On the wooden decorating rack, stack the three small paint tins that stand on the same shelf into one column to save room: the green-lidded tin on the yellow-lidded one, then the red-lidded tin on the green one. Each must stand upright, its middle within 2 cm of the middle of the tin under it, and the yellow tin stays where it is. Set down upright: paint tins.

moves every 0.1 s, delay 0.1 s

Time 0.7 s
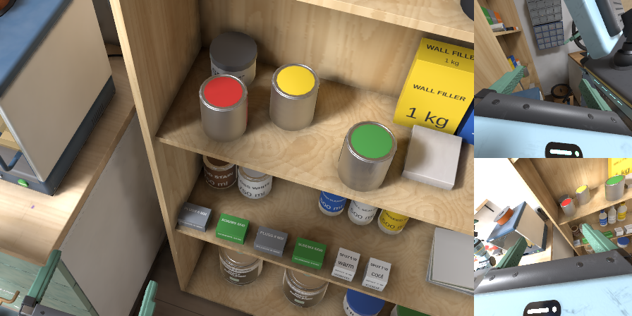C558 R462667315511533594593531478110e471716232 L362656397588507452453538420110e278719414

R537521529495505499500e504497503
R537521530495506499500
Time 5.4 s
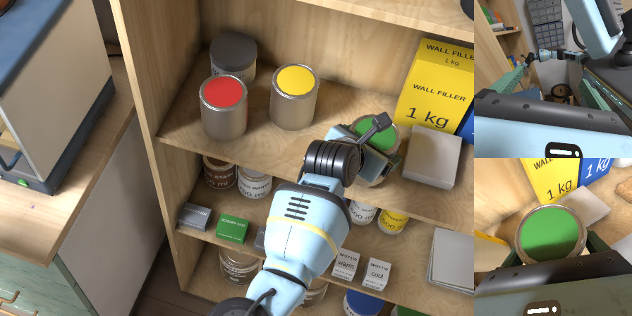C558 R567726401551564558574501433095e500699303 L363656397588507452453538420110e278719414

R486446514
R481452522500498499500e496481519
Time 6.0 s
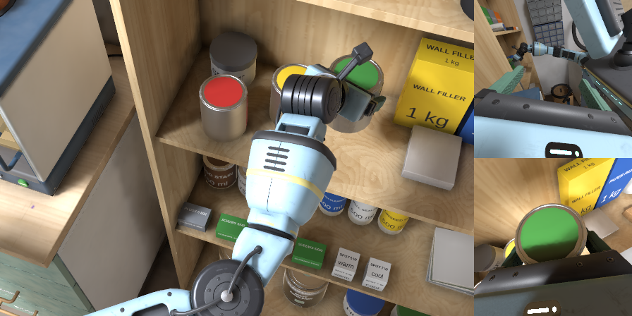C558 R554700416548563561579500438095e497689314 L362656397588507452453538420110e278720414

R463494541501496499500
R465498538501497499500
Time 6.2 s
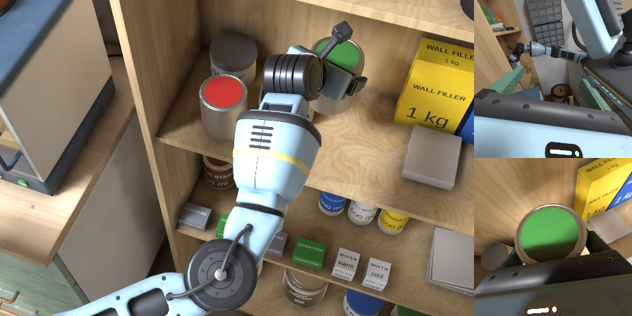C558 R546699425546563562580500440095e495688321 L362656397588507452453538420110e278719414

R468500534500497500500
R476504525
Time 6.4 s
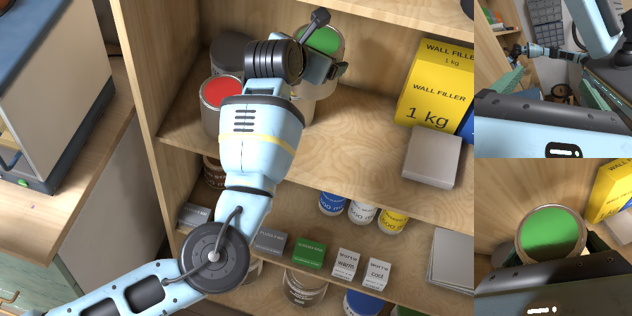C558 R538699433545563563582500442095e493687327 L362656397588507452453538420110e278719414

R487510513
R496511504501499500500
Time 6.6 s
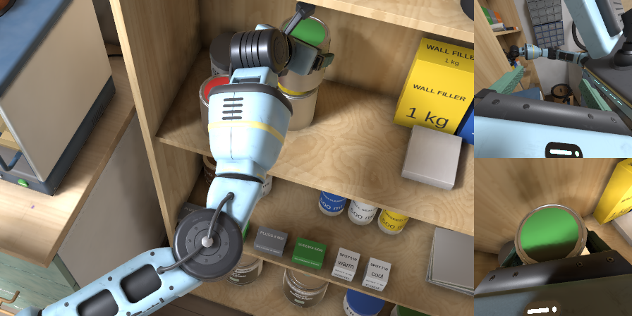C558 R534701438544563564582500443095e490687332 L362656397588507452453538420110e278719414

R499504500
hold
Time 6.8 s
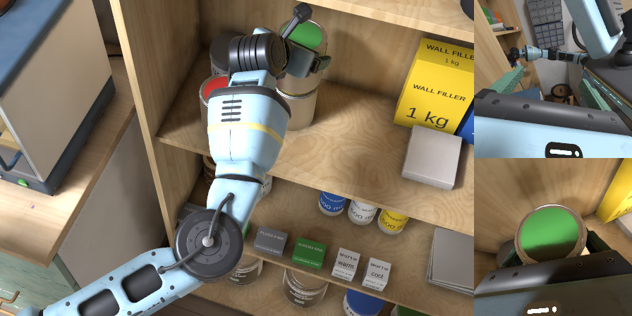C558 R534704439544563564583501444095e490689332 L362656397588507452453538420110e278719414

hold
R498497499
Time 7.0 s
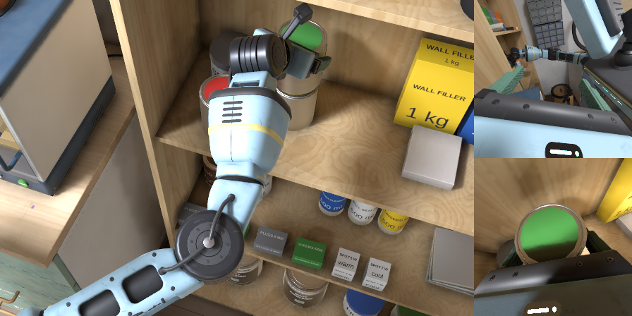C558 R534703439543563564583501444095e490689332 L362656397588507452453538420110e278719414

R499499499
R500501499
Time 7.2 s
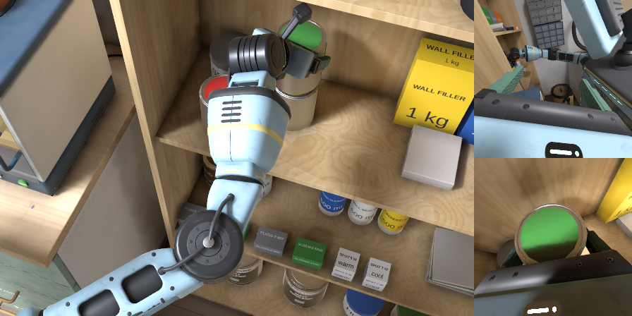C558 R533703439543563564583501444095e490689332 L362656397588507452453538420110e278719414

R499503499
R499503499
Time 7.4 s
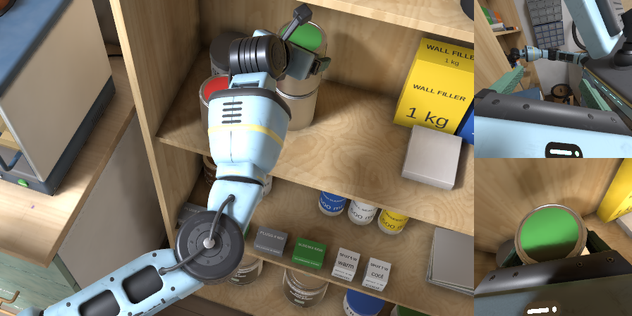C558 R534704439543563564583501444095e491689332 L362656397588507452453538420110e278719414

R499503499
R499503499
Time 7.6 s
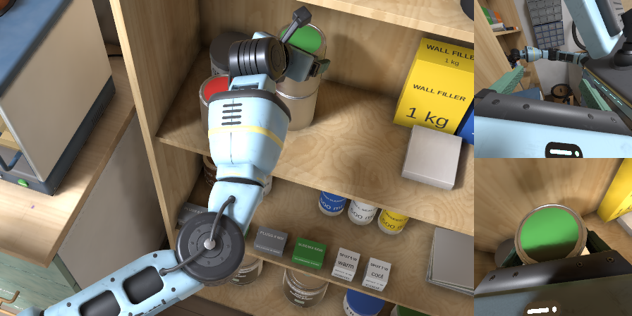C558 R534706439544563564583500444095e491690332 L362656397588507452453538420110e278719414

R499504499
R499497499
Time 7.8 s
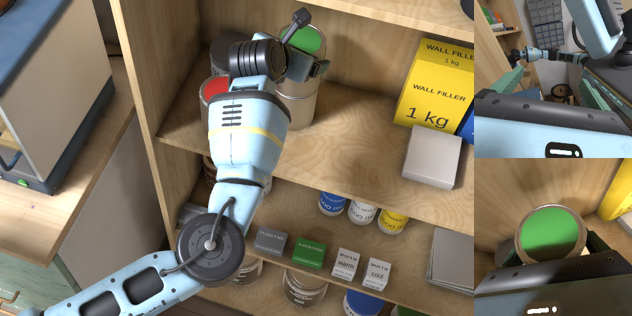C558 R533706439544563565583501444095e491690331 L362656397588507452453538420110e278719414

hold
hold
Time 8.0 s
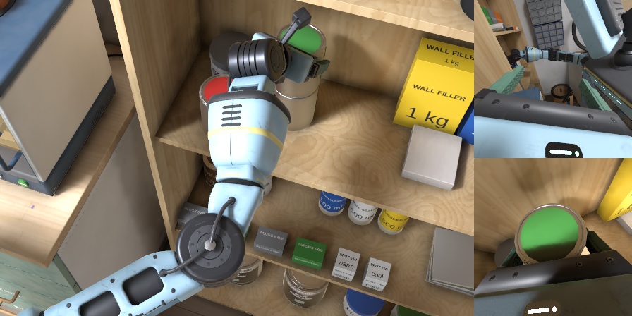C558 R533706439544563564583501444095e491690331 L362656397588507452453538420110e278719414

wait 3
R500499500500500500515
hold
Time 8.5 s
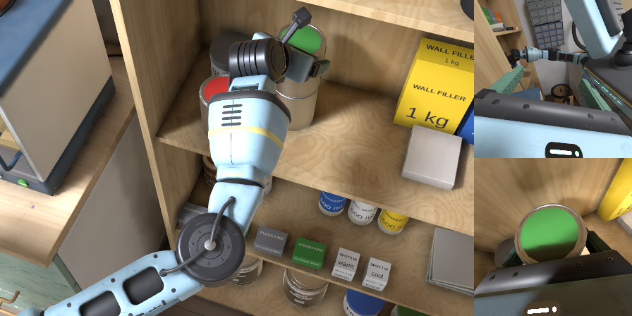C558 R533706439543563564583501444095e491690331 L362656397588507452453538420110e278719414

hold
hold
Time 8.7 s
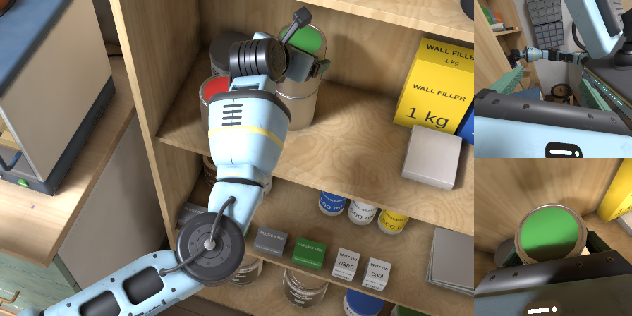C558 R534706439543563564583501444095e491690332 L362656397588507452453538420110e278719414

hold
hold
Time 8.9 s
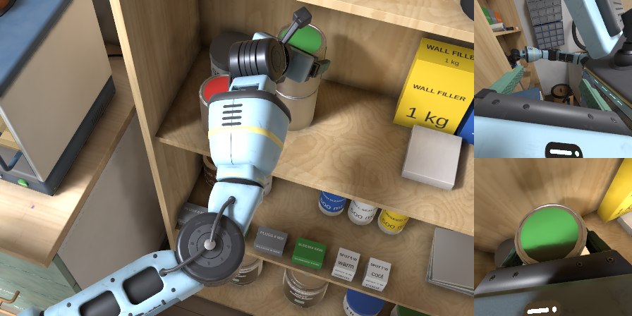C558 R534706439543563565583501444099e491690331 L362656397588507452453538420110e278719414

hold
hold
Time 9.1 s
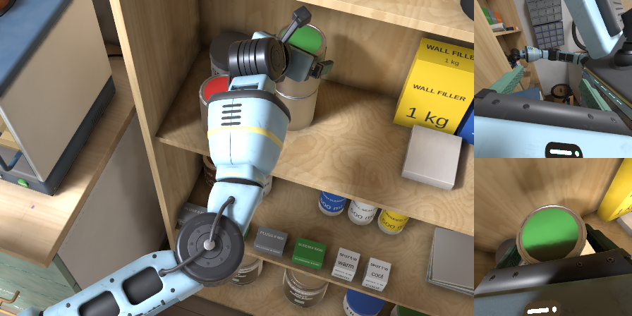C558 R533705439543563565583501444110e491690331 L362656397588507452453538420110e278719414

R498499497
R493492492
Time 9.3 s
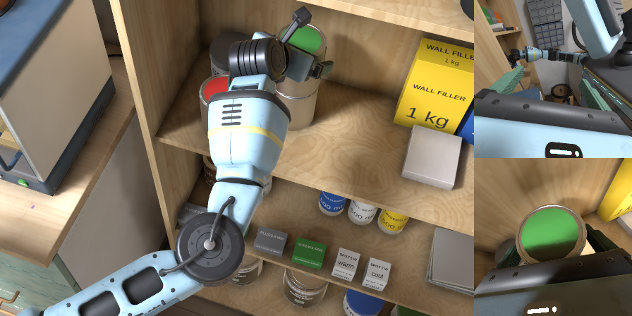C558 R533705439543563564583501444110e491690331 L362656397588507452453538420110e278719414

R488483484
R483476476
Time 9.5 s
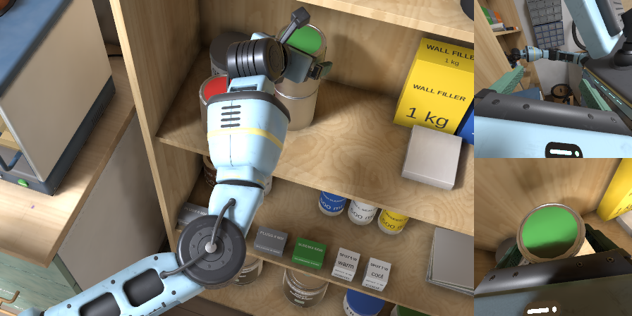C558 R532704437544563564583500444110e492690330 L362656397588507452453538420110e278719414

R478476471
R470482468501499500500
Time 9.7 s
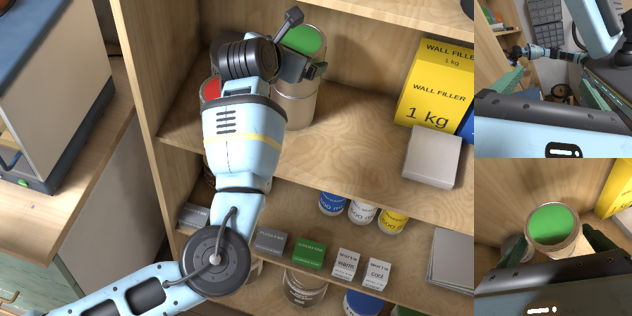C558 R529699432544563565583501444110e494688325 L362656397588507452453538420110e278719414

R465496470502498499500
R462514476503497498500
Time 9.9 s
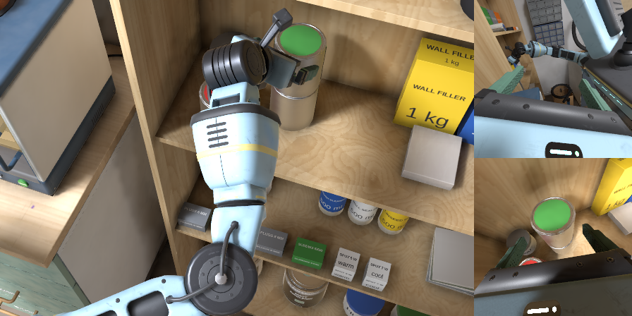C558 R522695425543562565583501444110e496688318 L362656397588507452453538420110e278719414

R461528483504496498500
R461535487505495498500
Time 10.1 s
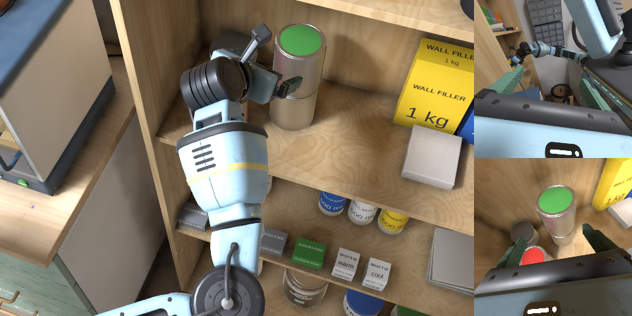C558 R514697419544560568584500446110e498690311 L362656397588507452453538420110e278719414

R462537488505495498500e504512477
R462537488504495498500
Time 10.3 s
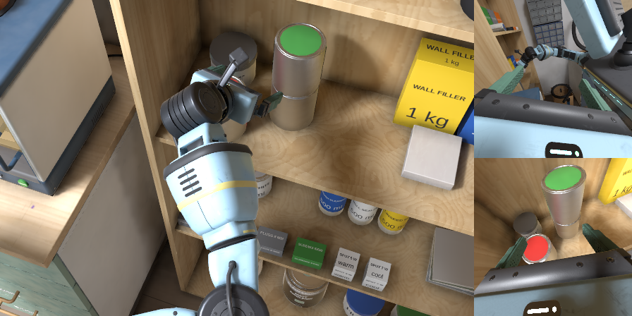C558 R506704416543556571586501448110e500693306 L362656397588507452453538420110e278719414

R464535488504496498500
R467533489504496498500
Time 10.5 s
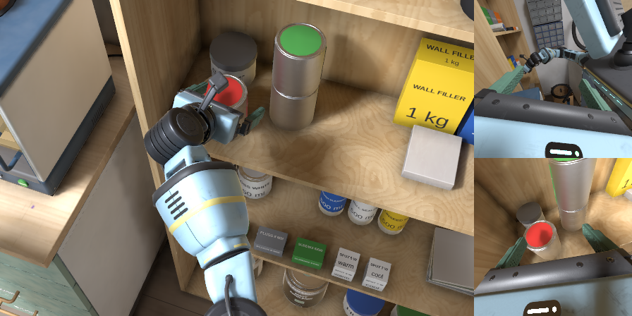C558 R498712414541553574587501451110e500695302 L362656397588507452453538420110e278719414

R472526491503496498500
R480519493502497499500
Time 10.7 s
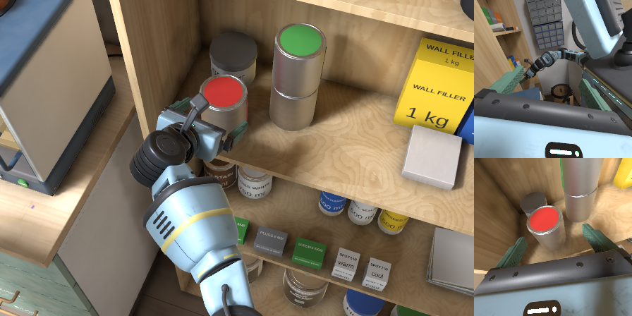C558 R491719411540549577588501453110e500698300 L362656397588507452453538420110e278719414

R488512496
R495506499501500500500
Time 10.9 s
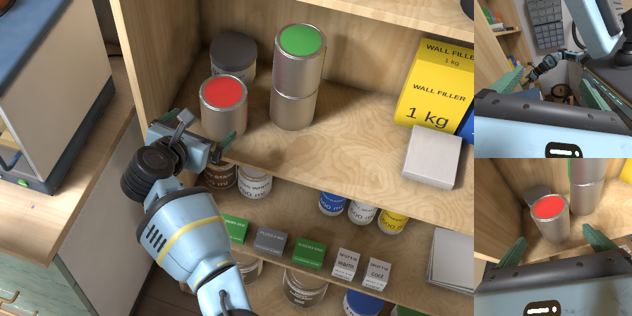C558 R486723410539547579589500455110e500700299 L362656397588507452453538420110e278719414

hold
R500500500
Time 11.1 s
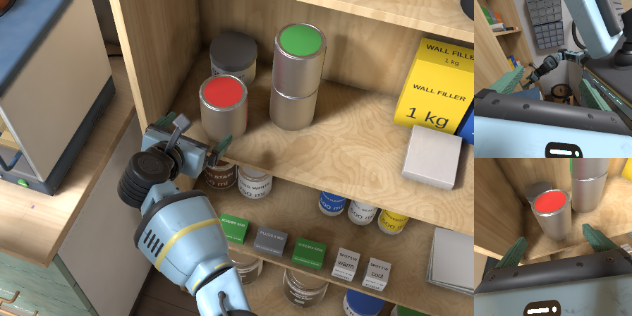C558 R485725409539547579589500455110e500701299 L362656397588507452453538420110e278719414

hold
hold
R504505508
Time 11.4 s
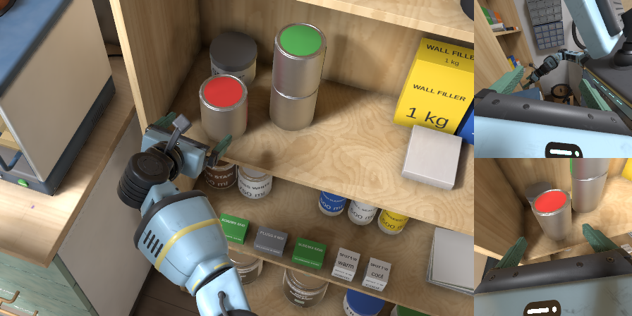C558 R485725409539547579589501455110e500701299 L362656397588507452453538420110e278719414

R510511516
R516518525e499504515
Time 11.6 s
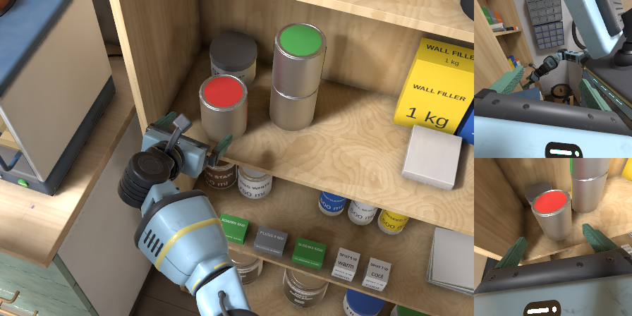C558 R486725410539547579589501455110e500701300 L362656397588507452453538420110e278719414

R520522530e498503520
R520523532
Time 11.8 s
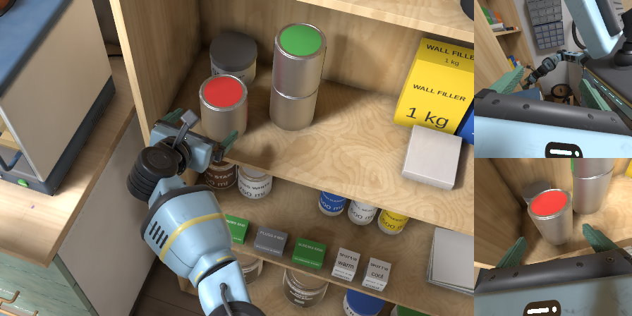C558 R489729416539547579589501455110e500702303 L362656397588507452453538420110e278719414

R517520531
R513516525
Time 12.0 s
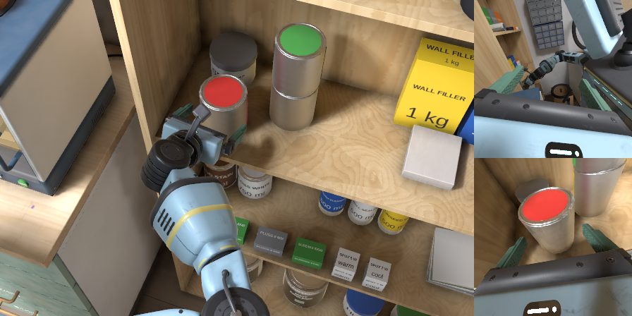C558 R494734423539547579589501455110e499703308 L362656397588507452453538420110e278720414

R509510518
R505505509
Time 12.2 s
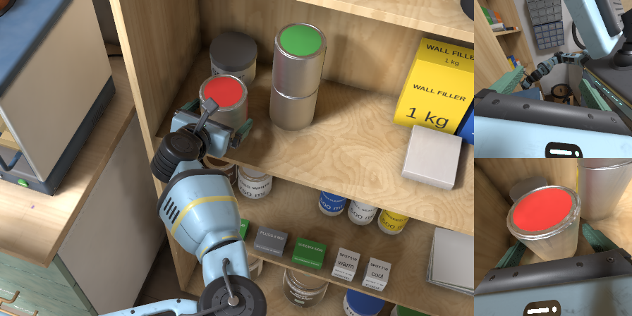C558 R496738429539547579589501455110e498705313 L362656397588507452453538420110e278719414

hold
hold
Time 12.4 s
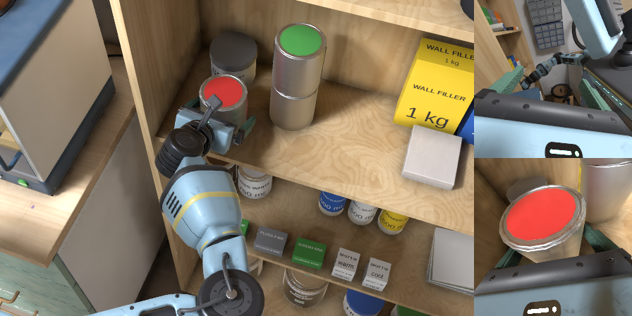C558 R498739431539547579589501455110e498706315 L362656397588507452453538420110e278719414

hold
R500500500500500500470
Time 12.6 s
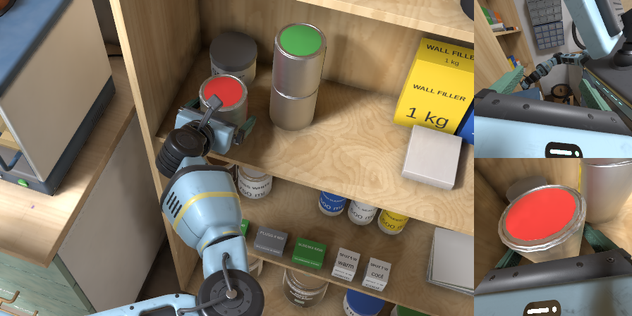C558 R498739431539547579589501455110e498706315 L362656397588507452453538420110e278719414

hold
hold
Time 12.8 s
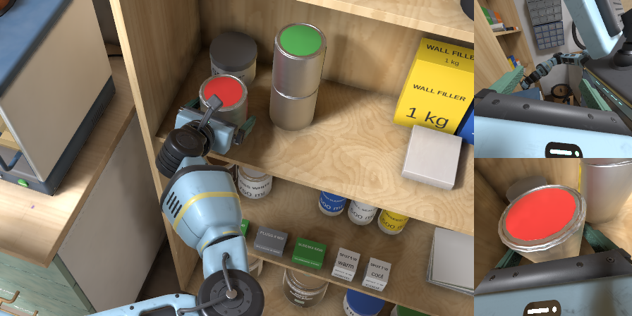C558 R498739431539547579589501455102e498706315 L362656397588507452453538420110e278719414

hold
hold
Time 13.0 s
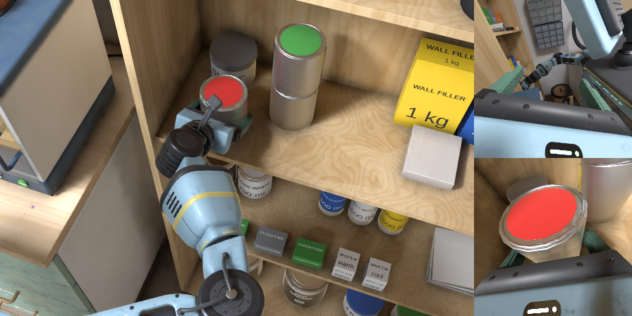C558 R498739431539547579589501455095e498706315 L362656397588507452453538420110e278719414

hold
R500495500
R500486500
R500472501
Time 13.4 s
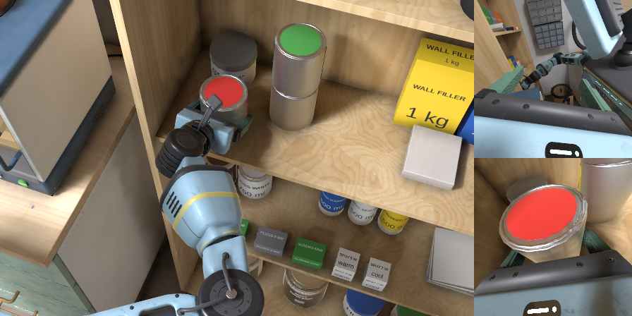C558 R498739431539547579589500455095e498706315 L362656397588507452453538420110e278719414

R499459501
R499451499e501482499
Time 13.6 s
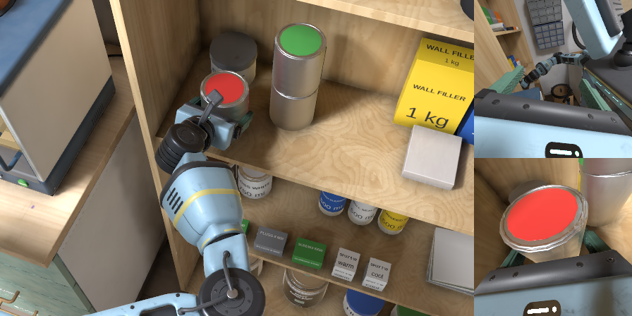C558 R498734431539547579589501455095e498704315 L363656397588507452453538420110e278719414

R499447499501501499500e500479501
R500447500e499480503
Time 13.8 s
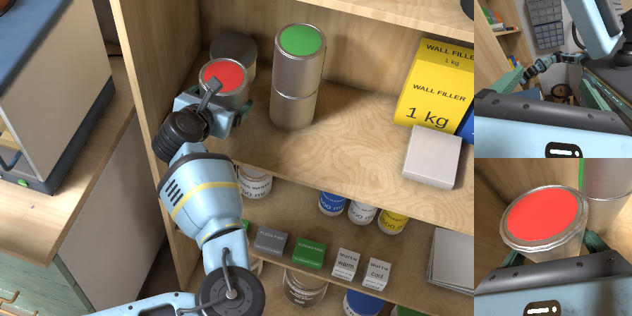C558 R498725431539547579590501455095e498700315 L362656397588507452453538420110e278719414

R500447500e498482505
R501448499e498482504
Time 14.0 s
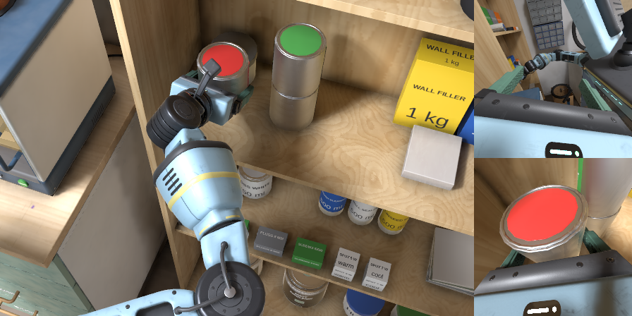C558 R497713431540547579589501455095e498696315 L362656397588507452453538420110e278719414

R500446500501501499500e497480506
R504448500e495480508
